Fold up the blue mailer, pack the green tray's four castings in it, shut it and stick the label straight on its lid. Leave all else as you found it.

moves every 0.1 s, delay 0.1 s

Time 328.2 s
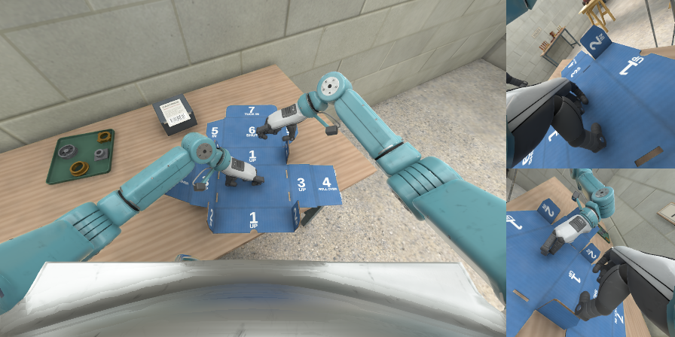C560 R518625349484598505401484497029t516517607i516577608m506543574e580584288 L494649319500600501400500498029t516484607i516423608m506457574e421598270 E500560

R506506526509499513500
R504514523508499510500
R502520516505500506500
R500520509
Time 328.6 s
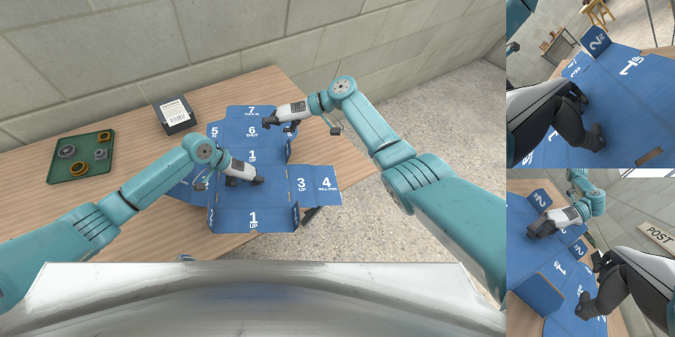C560 R519627360465592517406466491029t516517607i516577608m506543574e576583290 L494649319500600501400500498029t516484607i516423607m506457574e421598270 E500560

R500514504 Lt499501500
hold
hold
Lt499501501
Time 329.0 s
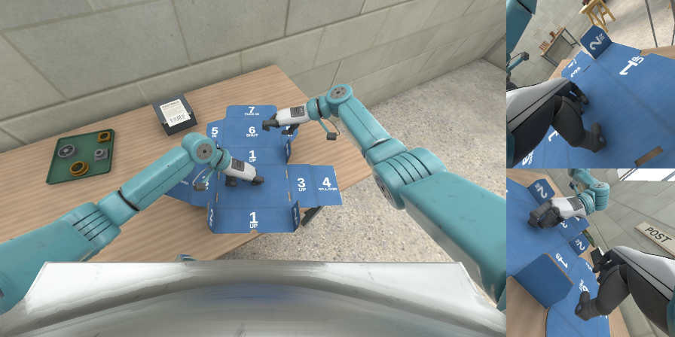C560 R519632362463591519407464491029t516517607i516577608m506543574e572582292 L494649319500600501400500498029t516484607i516423607m506457574e421598270 E500560

R501503501
R501511500
R501520499
R501525498
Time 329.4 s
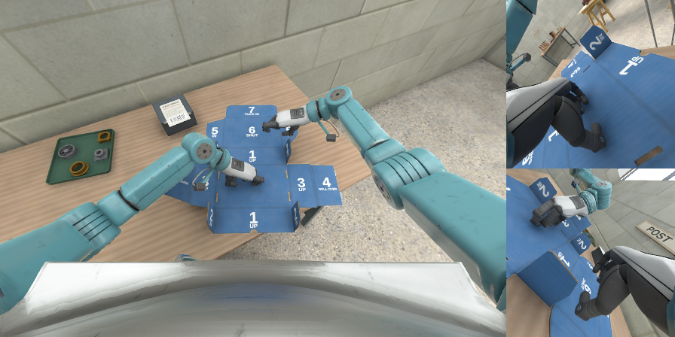C560 R519636361463591519407464491029t516517607i516577608m506543574e571582292 L494649319500600501400500498029t516483607i516422607m506457574e421598270 E500560

R501524498
R501512497
R500498495
R501489493499500500500
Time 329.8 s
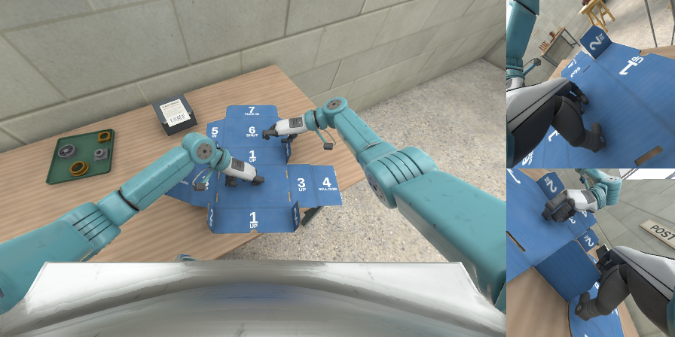C560 R520641360463591519407465491029t516517607i516577608m506543574e570584291 L494649319500600501400500498029t516483607i516422607m506457574e421598270 E500560

R500486492 Lt498501500
R499484491498499501500
R499483488497499502500
R499482483496500502500 Li499497502
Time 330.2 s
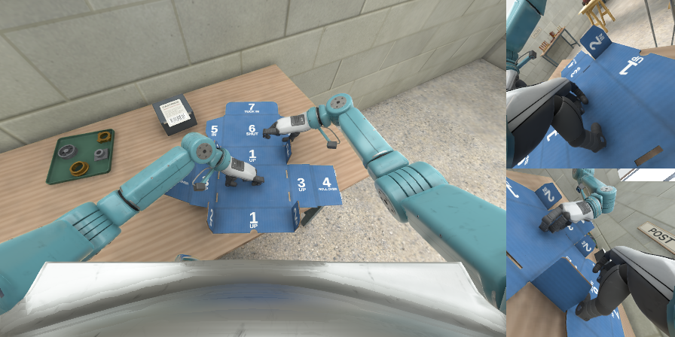C560 R519634355462591517407463491029t515517607i516577608m506543574e576588286 L494649319500600501400500498029t516483607i516422607m506457574e421598270 E500560

R500483479496500502500
R500486474496499502500e520510481
R500490471496500503500t504499500e520510479 Lt498502501
R500497470496500503500t506499500
